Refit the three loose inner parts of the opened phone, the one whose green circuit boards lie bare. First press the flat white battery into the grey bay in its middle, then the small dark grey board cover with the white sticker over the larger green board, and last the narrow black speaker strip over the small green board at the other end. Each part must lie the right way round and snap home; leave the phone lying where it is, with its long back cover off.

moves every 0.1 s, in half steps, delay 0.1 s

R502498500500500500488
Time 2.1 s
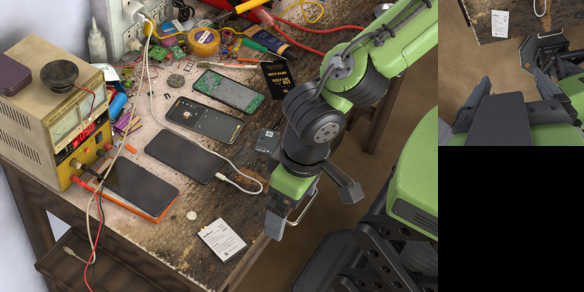C551 R541708386500600500556500583094e587610409

R498504504500502500500
R490516507502504502500
R475532511504508504500
R465546514504510506500
R457560522506514508500
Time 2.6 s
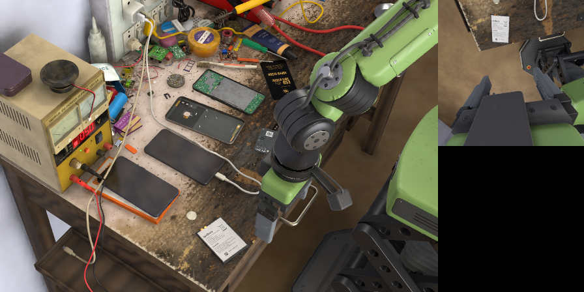C551 R537714387499600502559499581094e584612408

R449568525506516508500
R447572523507518510500
R447574523507518510500
R455566522507516510500
R463554518506514508500
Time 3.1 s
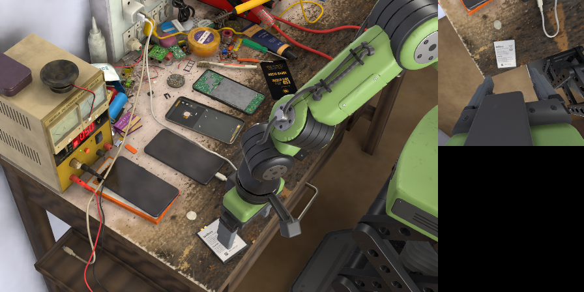C551 R522734394492599509571499570082e571627404

R475538511504512506500
R488522507504508506500
R496508504502504504500
R500500502
hold
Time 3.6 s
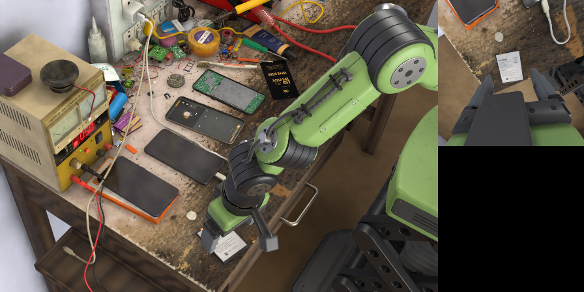C551 R517741396489599513577500564082e566636402

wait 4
R504494500
hold
R504496500
hold
hold
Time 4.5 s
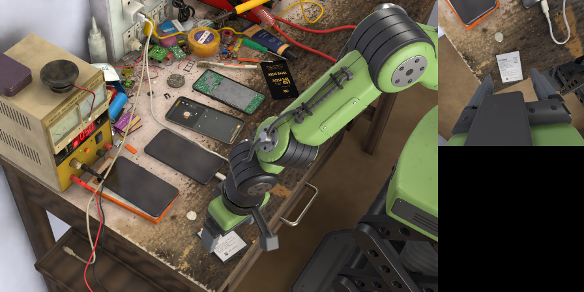C551 R518741396489599513577500564082e566635402

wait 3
R500506504500500502488
R496516508
R491524512
R489528513
R491526512
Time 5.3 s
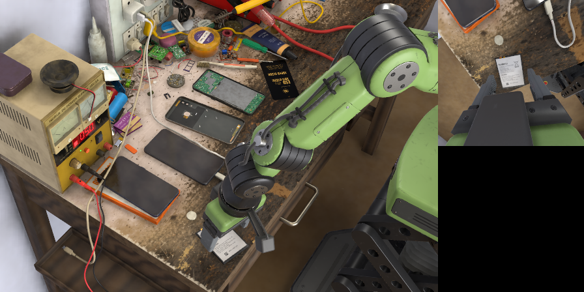C551 R516746398489598513577500564070e565638403

R496520508
R500512504
R500506502
R502502500
hold
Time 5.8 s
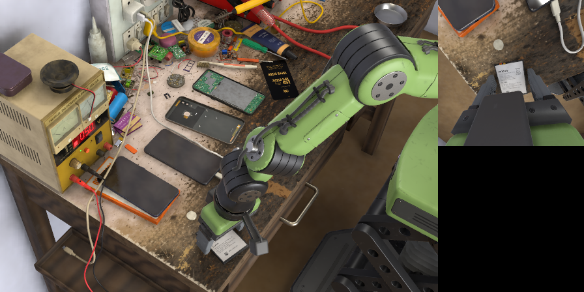C551 R514750399488598513577500564070e562643403

hold
R502496500
R502496500500500500487
hold
hold
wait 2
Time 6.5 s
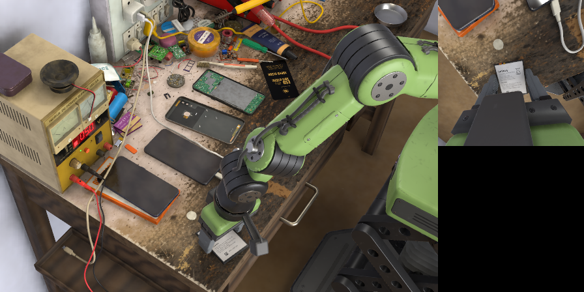C551 R514750399489598513577500564061e562643403

hold
R502498500500500500495
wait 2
R502486502
R502472506500498500500
R503456520500496500500
R506448538500494500500
R508456569500492500500
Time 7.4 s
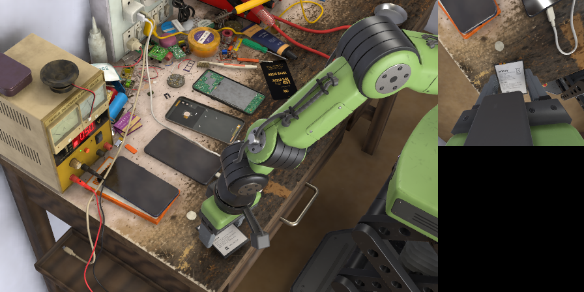C551 R514744402488598513575500566061e564636406

R509474593500490500500
R508488605500490500500
R510494609500492500500
R510496609500492500500
R510498607500490500500
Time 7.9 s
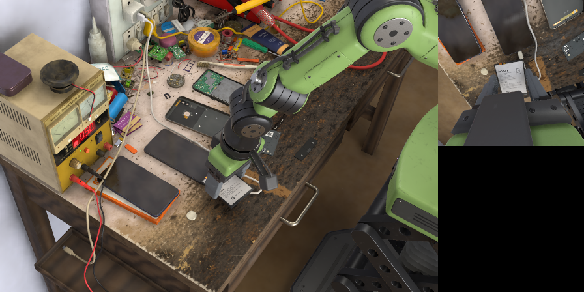C551 R516739425487598512570500572061e565630418

R510498607500490500500
R510496607500490500500e499502554
R510496607500492500500
R510498609500492500500
R512498609500490502500
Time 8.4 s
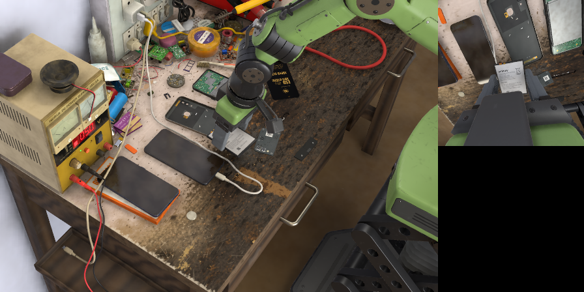C551 R519739454486598511563500578061e565630434

R510498607500490502500
R510500605500492500500
R511508601500492500500
R508516583502492502500
R507522560502492502500
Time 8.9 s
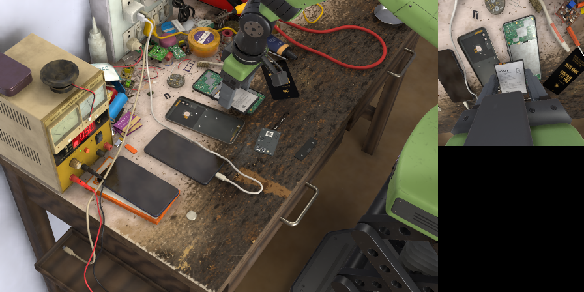C551 R521741483486599509556500583061e566635452

R504518534
R503510518500498500500
R502502506500498500500
hold
hold
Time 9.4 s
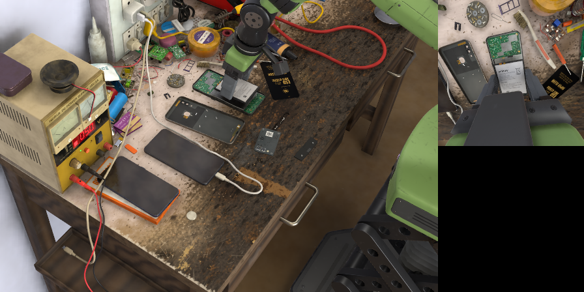C551 R522745492485598509552500585061e566640459

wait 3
R500504502
R498510504
R498512504
R498512502
R500508500
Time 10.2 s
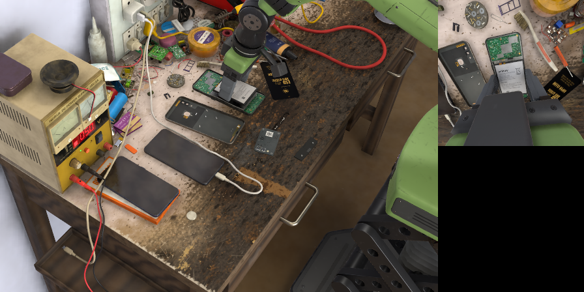C551 R521747493485598509552500585061e565642459

R502504500
hold
hold
hold
R502496498500498498500
R500496498
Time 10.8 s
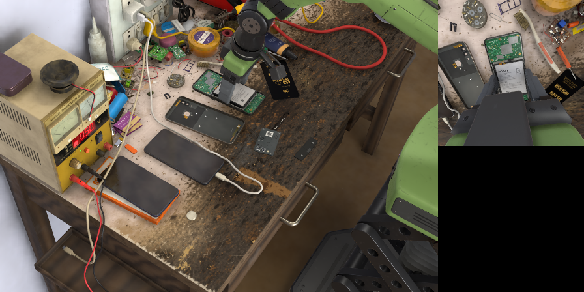C551 R521749493485598509552500585061e565644460

hold
hold
hold
R504498500498502500500
R506498500498502502500
hold
